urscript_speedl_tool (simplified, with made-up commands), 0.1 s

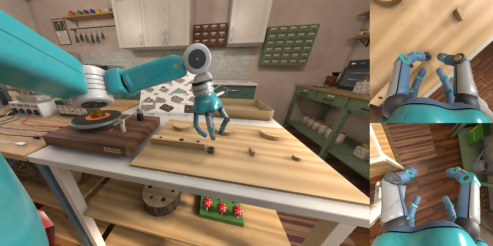R 533 -54 -67, 40 87 28, 36 13 -92, 76, tips 0 -45 123, 44 0 123, 0 44 123, -45 0 123. L 88 182 349, 27 96 -4, 95 -28 -17, 35, tips 0 24 123, 25 0 123, 0 -24 123, -25 0 123. Base. Head 40 23. Camera 267, 0 39 92, 100 0 0

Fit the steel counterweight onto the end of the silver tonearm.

right: speedl(in_tool([0.000, 0.000, 0.000, 0.00, 0.00, 0.00]), a=5)
right: rq_move(102)
right: set_thumb([0.000, 0.000, 0.000])
right: set_index([0.000, 0.000, 0.000])
right: set_middle([0.000, 0.000, 0.000])
right: set_ring([0.000, 0.000, 0.000])
left: speedl(in_tool([0.000, -0.011, 0.035, 0.01, -0.05, 0.02]), a=5)
left: rq_move(184)
left: set_thumb([0.000, 0.000, 0.000])
left: set_index([0.000, 0.000, 0.000])
left: set_middle([0.000, 0.000, 0.000])
left: set_ring([0.000, 0.000, 0.000])
set_base([0.000, 0.000, 0.00])
set_head([0.00, 0.00])
